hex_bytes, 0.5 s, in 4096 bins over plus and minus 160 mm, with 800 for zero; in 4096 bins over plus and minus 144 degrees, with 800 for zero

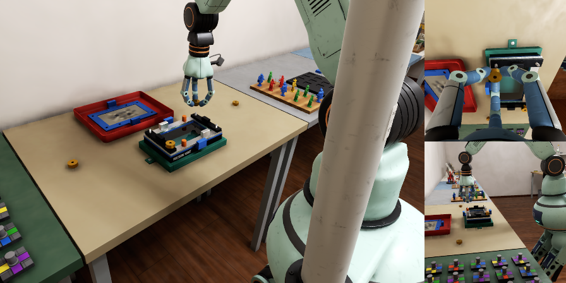R -21 399 830, 0 100 0, 20 0 -98, 19, tips 0 -17 146, 15 9 146, -15 9 146. Base. Camera 509, 4 55 83, 100 -8 0

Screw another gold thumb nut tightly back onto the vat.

81181C8ED8028037A9F798008008007FF7F37F27F57F37FF800800800
